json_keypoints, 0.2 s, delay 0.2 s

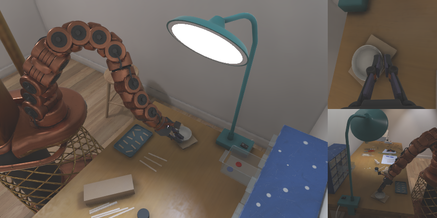R 622 -187 36, 61 -11 -78, -50 -82 -27, 9. Camera 462 -867 928, 10 70 -71, 99 -17 -3
{"arm": {"points": [548.6, -172.9, 129.6, 629.3, -174.5, 39.6, 614.8, -198.5, 31.7]}}

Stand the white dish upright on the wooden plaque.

{"arm": {"points": [547.7, -172.9, 131.7, 631.0, -169.9, 43.1, 611.1, -202.9, 32.4]}}
